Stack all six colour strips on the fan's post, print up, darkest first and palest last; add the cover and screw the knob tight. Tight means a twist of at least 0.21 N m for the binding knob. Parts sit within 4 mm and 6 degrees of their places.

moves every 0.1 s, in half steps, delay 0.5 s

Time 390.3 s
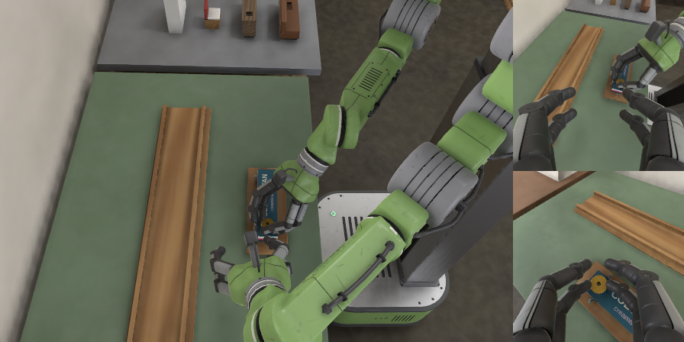C557 R511713357446572455436500577018t518483646i518517646m482519647r482481647e587657449 L501687328482570569597500525067t518542647i518459647m482458647r482542646e569641337

R499496504519474481500m500501499r500500499 L511482469
R499494504521472481500m500503501r500499500 L507486481
R498496502523472482500m500506502r500497501
R498496502523474484500m500508503r500496502
R500496502523474486500m500508503r500495502
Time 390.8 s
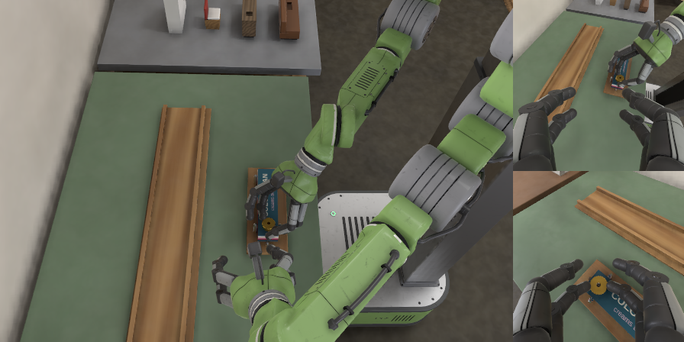C557 R511714357454577456431500572043t518470646i518530647m482519643r482480644e584655447 L503684320482570569597500525067t518542647i518459647m482458647r482542646e568636333

R500498502525474486500r500494502
R502500502527474486500
R504500503526474488500r500497501
R504500503526472488500
R504500501526474490500
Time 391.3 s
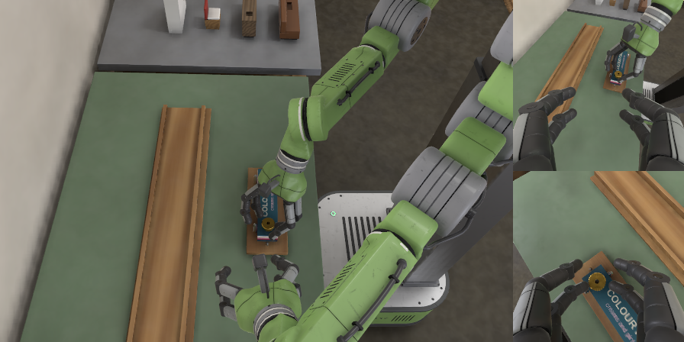C557 R511714357474589463417500556044t518470646i518530647m482525645r482477644e577650440 L504682317482570569597500525067t518542647i518459647m482458647r482542646e567634331

R504500501526474492500
R504500501525474494500
R504500503525476496500
R504500503517486497500
hold
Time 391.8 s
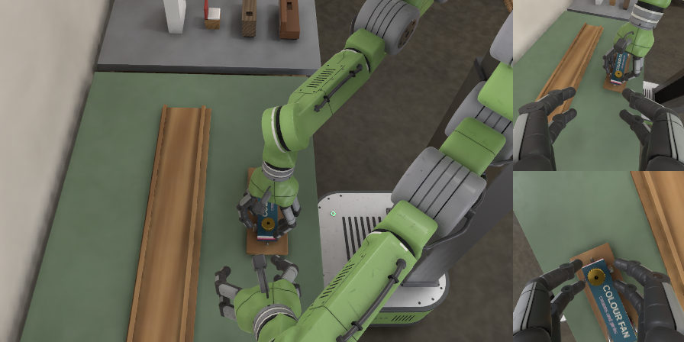C557 R512715358492598480406500534044t518470646i518530647m482530647r482471646e567643429 L504682317482571569597500525067t518542647i518459647m482458647r482542646e567634331

hold
hold
hold
R502498502
L502498502
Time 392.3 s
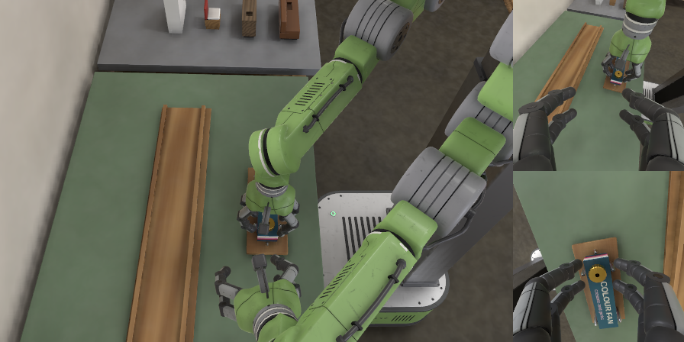C557 R513715358500600500401500515044t518470646i518530647m482530647r482471647e560636418 L504682316482570569597500525067t518542647i518459647m482458647r482542646e568634331

hold
hold
R502498502500454500500t500501500i500498500m500498500r500502500
R502498502500408500500t500507500i500493500m500493500r500507500
R502500502500386500500t500511500i500488500m500488500r500512500
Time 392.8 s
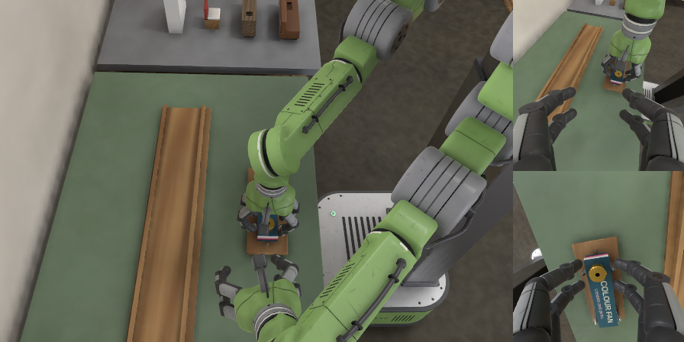C557 R513715358500600500401500515044t518470646i518530647m482530647r482471647e560636418 L504682317482570569597500525067t518542647i518459647m482458647r482542646e567634331

R504500503500386502500t500511500i500489500m500489500
R504500503500386500500t500508498i500487496m500487496r500513496
R504498503500386500500t500501500i500499500m500499500r500502500
R502498500500386500500t500505499i500493498m500493498r500507498
R502500502500386500500t500515494i500480491m500480491r500520491
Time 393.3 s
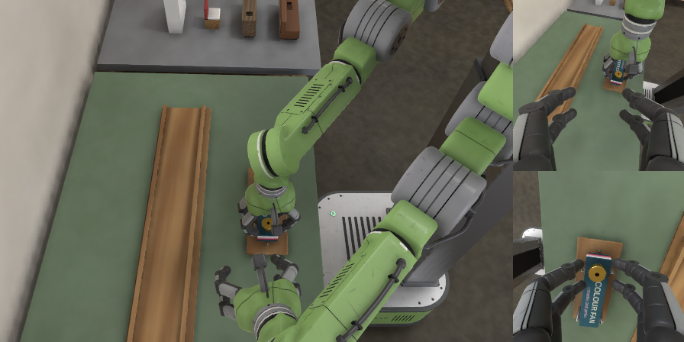C557 R513715358500600500403500474036t518474646i518526647m482526647r482474647e560637418 L504682317482570569597500525067t518542647i518459647m482458647r482542646e568634331

R502500502500386500500t500501500i500498500m500498500r500502500
R502500502500386500500t500494503i500508504m500508504r500492504
R502500502500384500500
R502500502500384500500i500508503m500506502r500492502
R502500502500386500500t500499500i500502500r500497500
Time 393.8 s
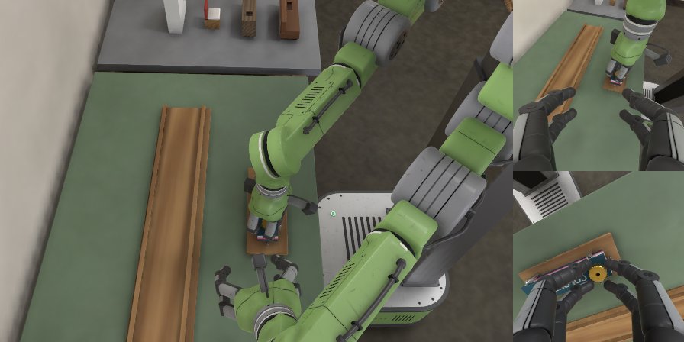C557 R513716358500600500471500404012t518485645i518514645m482513645r482487645e560640418 L504682317482570569597500525067t518542647i518459647m482458647r482542646e567634331

R504498503500386500500
R504498503500384500500
R502498500500384502500
R502500500500386502500
R502500502500386500500
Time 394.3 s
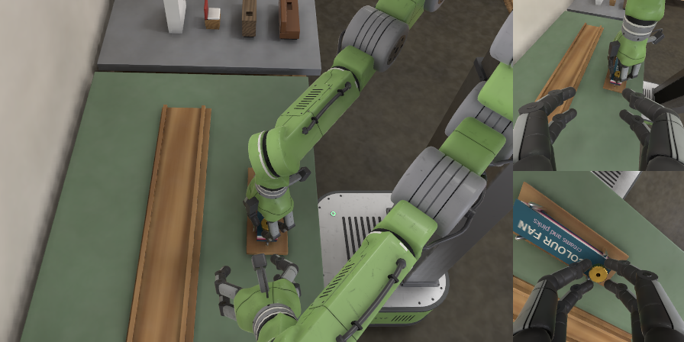C557 R513716358500600500574500432019t518483647i518517647m482516647r482483647e561644419 L504682317482570569597500525067t518542647i518459647m482458647r482542646e567634331

R504500503500386500500
R502498502500386500500
R502500502500386500500
R502500502500392500500
R502498502500430500500
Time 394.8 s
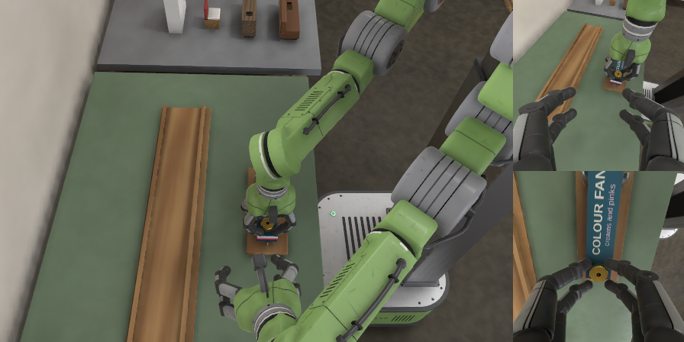C557 R513716358500600500598500517018t518483647i518517646m482517647r482483646e561646419 L504682317482570569597500525067t518542647i518459647m482458647r482542646e567634331

R504498503500472500500
Re502520502
Re502520502
hold
hold
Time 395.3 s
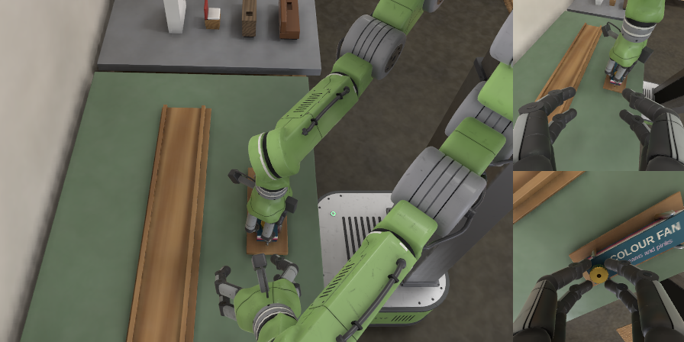C557 R513716358500600500538500592018t518483647i518517646m482517647r482483646e561649419 L504682317482570569597500525067t518542647i518459647m482458647r482542646e567634331

R500496502500496502500t500503500i500498500m500497500r500502500
R502496502500494500500t500505500i500496500m500495500r500505500
R502498502500494500500t500505500i500496500m500495500
R502498502t500505500i500496500m500495500r500505500
Rt500505500i500496500m500495500r500505500
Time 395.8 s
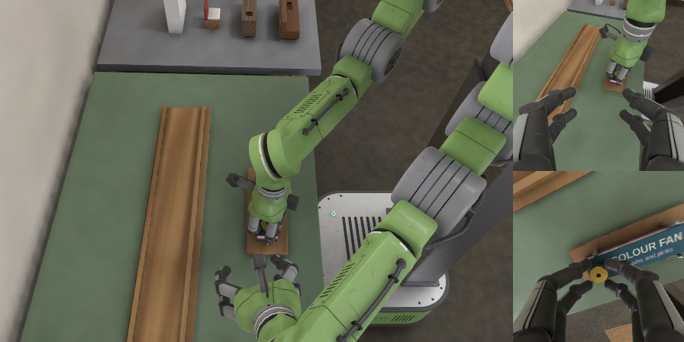C557 R513717358500600500536500593018t518483647i518517646m482517647r482483646e561651419 L504682317482570569597500525067t518542647i518459647m482458647r482542646e567634331

R502498502500504500500t500505500i500496500m500495500r500505500
R502498502500516500500t500505500i500495500m500495500r500505500
R502498502498534500500t500505500i500498500m500495500r500505500
R502498502498566500500t500507497i500491496m500490495r500509496
R504500503500594500500t500519488i500473484m500471482r500526484
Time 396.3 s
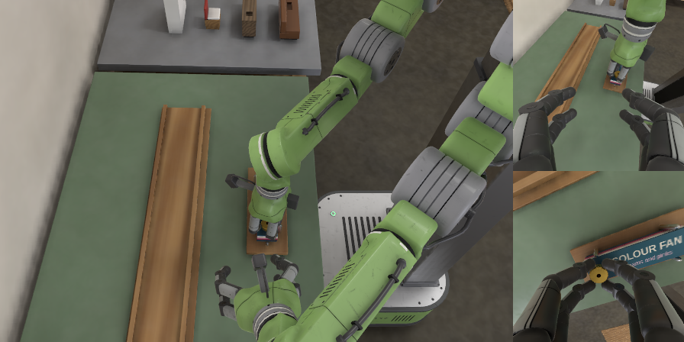C557 R513716358500600500533500594007t518489647i518512646m482511647r482488646e561651419 L504682317482570569597500525067t518542647i518459647m482458647r482542646e567634331

R504500503500610500500t500530479i500459469m500457466r500539469
R502496500500612502500t499532476i500457464m500455461r500543463e499494496
R502496502500614500500t498529479i500460467m500460466r500540466
R502496500500614500500t498527480
R502498502500612500500r500542465
